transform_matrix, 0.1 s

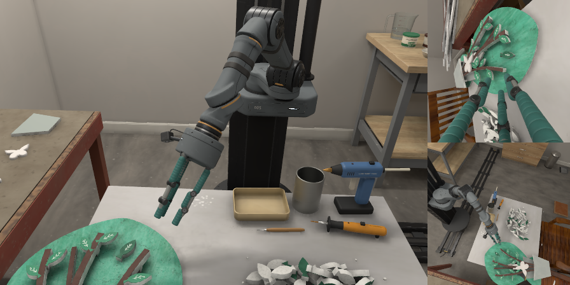R 735 -258 119, 57 -41 -71, -80 -46 -38, 38. Base. Camera 1315 -117 673, -85 -5 -52, -6 100 0
matrix: 0.173 -0.804 0.568 0.735 -0.789 -0.458 -0.409 -0.258 0.590 -0.378 -0.714 0.119; gripper: 0.038
base: 0.000 0.000 0.000

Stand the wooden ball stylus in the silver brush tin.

matrix: 0.074 -0.876 0.476 0.721 -0.831 -0.318 -0.457 -0.205 0.552 -0.362 -0.751 0.122; gripper: 0.035
